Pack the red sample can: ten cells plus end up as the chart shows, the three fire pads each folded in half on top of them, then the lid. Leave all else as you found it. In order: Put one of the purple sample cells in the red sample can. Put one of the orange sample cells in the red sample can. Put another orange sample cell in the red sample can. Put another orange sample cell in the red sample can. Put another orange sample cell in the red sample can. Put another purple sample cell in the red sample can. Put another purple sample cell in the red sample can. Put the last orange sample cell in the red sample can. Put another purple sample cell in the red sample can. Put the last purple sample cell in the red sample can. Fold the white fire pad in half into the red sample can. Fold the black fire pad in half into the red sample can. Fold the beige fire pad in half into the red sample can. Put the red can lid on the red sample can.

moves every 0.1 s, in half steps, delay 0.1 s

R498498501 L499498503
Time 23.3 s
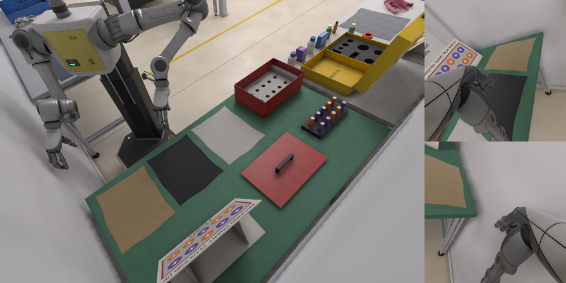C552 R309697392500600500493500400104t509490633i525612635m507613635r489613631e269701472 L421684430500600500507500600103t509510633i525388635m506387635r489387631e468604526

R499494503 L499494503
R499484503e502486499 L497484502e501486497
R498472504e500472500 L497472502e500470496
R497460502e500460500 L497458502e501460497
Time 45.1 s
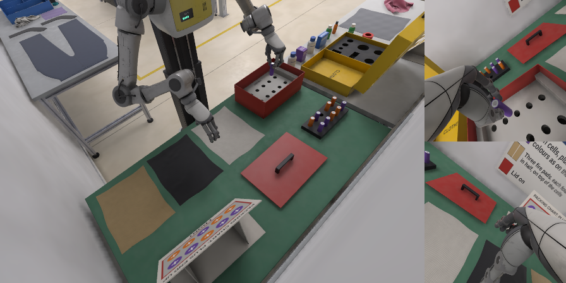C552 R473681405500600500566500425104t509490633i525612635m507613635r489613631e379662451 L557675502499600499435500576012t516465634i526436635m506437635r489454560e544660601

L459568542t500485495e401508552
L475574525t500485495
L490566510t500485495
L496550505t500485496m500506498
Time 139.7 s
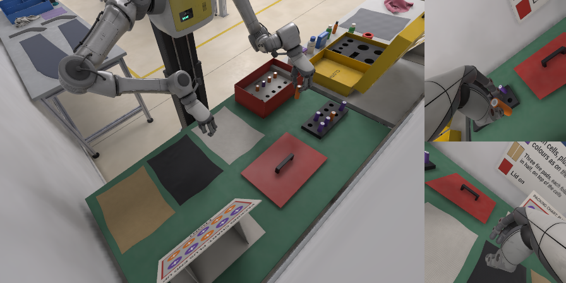C552 R473681405500600500566500425030t515527634i526573635m506574635r489543571e378597400 L575674454501600499434501576012t516463634i525434635m506436635r489454560e544665550

L430500563t500482494
L428502564t499483494
L428502564t499484495m500508497
L430500563t499484495i499510497m500507497e462516547
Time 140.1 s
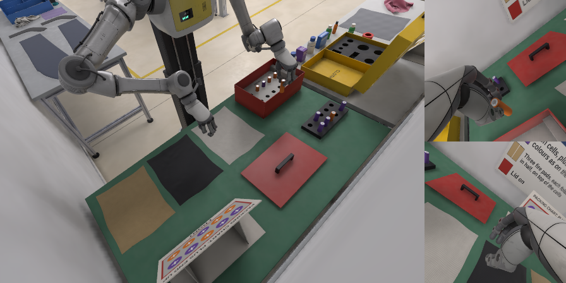C552 R473681405500600500566500425030t515527634i526573635m506574635r489543571e378597400 L562674466501600499434501575012t516463634i525434635m507436635r489454560e537670557

L430500563t499484495e462514547
L428500564t499485495i499509497e458514547
L428502564t499485495e454512549
L430510563t499486495i498508497m500506497e451508555
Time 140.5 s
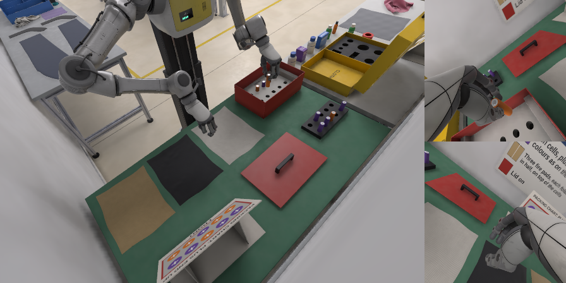C552 R473681405500600500566500425030t515527634i526573635m506574635r489543571e378597400 L547674479501600499434501575012t516464634i526434635m507436635r489454560e527673568

L432522562t499486495e449506564
L441540554t499486495e451502572
L451558544t499484495i498509497m500507497e454494577
L468568529t499481494i498510497m499508497e467490567
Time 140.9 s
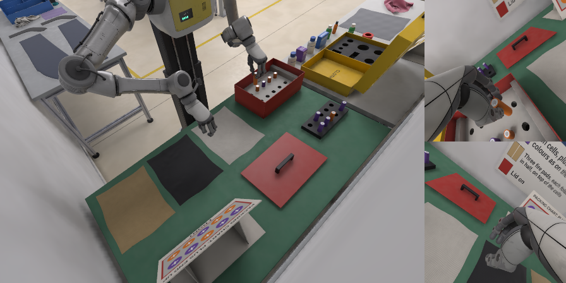C552 R473681405500600500566500425030t515527634i526573635m506574635r489543571e378597400 L533682491501600500434500575012t516464634i526434635m507436635r489454560e514674587

L482568517t499480493m499509496
L493558508t499480493i498511496
L498544505t499481493
L500530504t499482493i498511496m500508496
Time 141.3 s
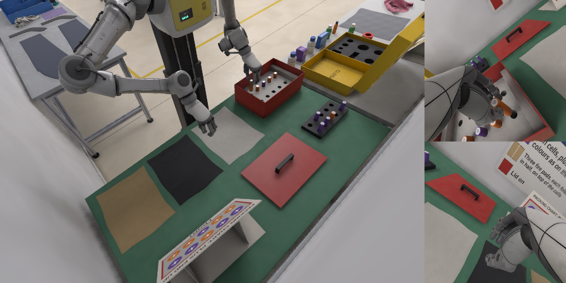C552 R473681405500600500566500425030t515527634i526573635m506574635r489543571e378597400 L530693493500600500434500576012t516463634i526434635m506436635r489454560e511672594

L499520503t499482494
L499510503t499482494
Lt499480493
Lt499480493
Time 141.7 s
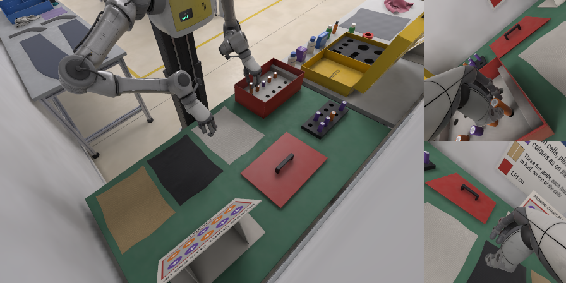C552 R473681405500600500566500425030t515527634i526573635m506574635r489543571e378597400 L530697493500600500434500575012t516464634i526435635m507436635r489454560e510672596

Lt499480493
L501500502t499480493
L501502502498500501500t499480493
L502506503t499480493
L502508503499500503500t499480493
L501508502t499480493
